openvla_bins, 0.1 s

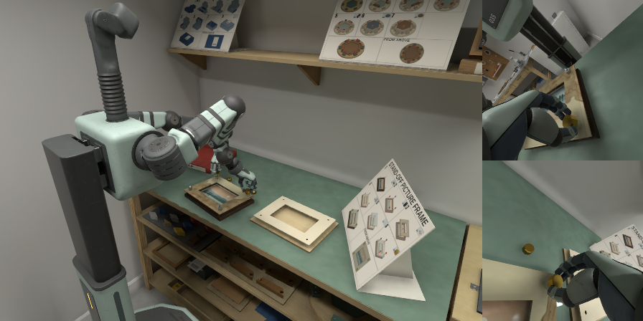R 28 128 1316, 0 90 44, 99 -6 13, 19, tips 13 23 104, 20 56 105, 4 55 105, -8 34 49. L -119 58 1460, 1 90 44, 34 -42 84, 19, tips 12 -23 104, 20 -54 106, 5 -56 105, -9 -35 49. Base. Camera 1617, -1 -90 -43

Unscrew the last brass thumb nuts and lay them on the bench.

128 128 128 128 96 112 15 128 129 128 128 128 128 128 128 128 128 128 127 128 128 128 128 95 112 14 128 127 128 128 128 128 128 128 128 128 127 127 128 128 128
